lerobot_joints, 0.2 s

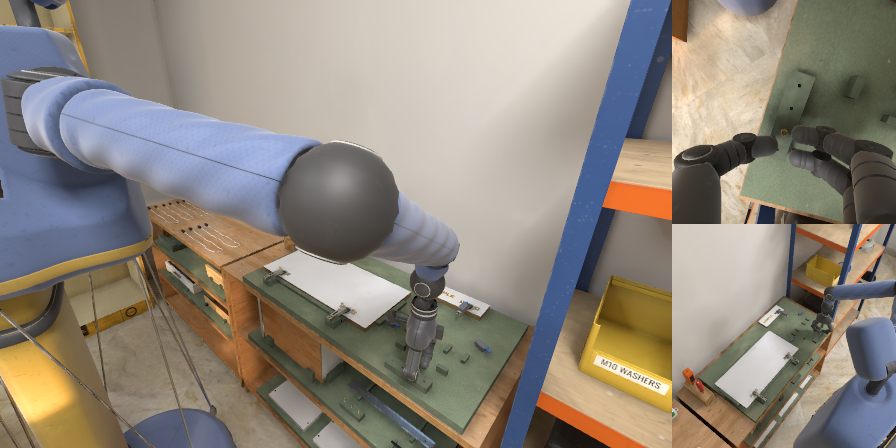R joints 80 68 -110 94 -61 -6 88, 650 -600 67, 0 0 -100, 89 45 0, 13, tips 0 -19 158, 15 18 160, -15 17 160. Torso joints 851. Base. Camera 133 -1008 751, 51 76 -40, 83 -56 -1
{"j1.pos": 79.8, "j2.pos": 68.1, "j3.pos": -110.1, "j4.pos": 93.6, "j5.pos": -60.6, "j6.pos": -5.9, "j7.pos": 87.9, "grip.pos": 9, "thumb_x.pos": 0.0, "thumb_y.pos": -18.5, "thumb_z.pos": 158.3, "index_x.pos": 15.2, "index_y.pos": 17.6, "index_z.pos": 160.2, "middle_x.pos": -15.2, "middle_y.pos": 17.0, "middle_z.pos": 160.1, "t1.pos": 851.5, "forward.pos": 0.0, "left.pos": 0.0, "turn_left.pos": 0.0}

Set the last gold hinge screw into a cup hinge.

{"j1.pos": 78.7, "j2.pos": 67.6, "j3.pos": -110.1, "j4.pos": 92.8, "j5.pos": -59.5, "j6.pos": -6.0, "j7.pos": 87.6, "grip.pos": 8, "thumb_x.pos": 0.0, "thumb_y.pos": -18.5, "thumb_z.pos": 158.3, "index_x.pos": 15.2, "index_y.pos": 17.1, "index_z.pos": 160.2, "middle_x.pos": -15.2, "middle_y.pos": 16.9, "middle_z.pos": 160.3, "t1.pos": 851.5, "forward.pos": 0.0, "left.pos": 0.0, "turn_left.pos": 0.0}
